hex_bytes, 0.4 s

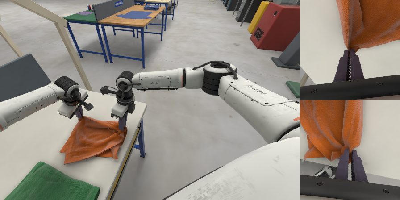R -137 522 326, -19 97 -13, 29 18 94, 8. L -373 520 394, -29 93 22, -29 13 -95, 4. Base. Head -24 46. Camera 1362, 0 72 70, 100 0 0

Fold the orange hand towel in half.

7EA95987C800800800F568556E28D581E7A37E0FFF800800800800800
